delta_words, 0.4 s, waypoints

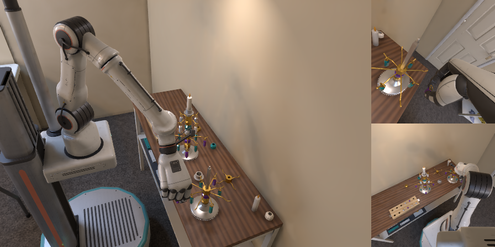R -4 804 594, -8 100 2, 41 5 -91, 0, tips 28 50 177, 30 81 178, 8 57 91, -14 54 84, -30 54 77. Base. Camera 945, 2 60 80, 100 -3 0

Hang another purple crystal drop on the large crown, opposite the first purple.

R right 37 down 17 near 54 tipnear 2 ccw 5 tipright 1t501503499i500497499m499500500r500500499l501500501 B500500500
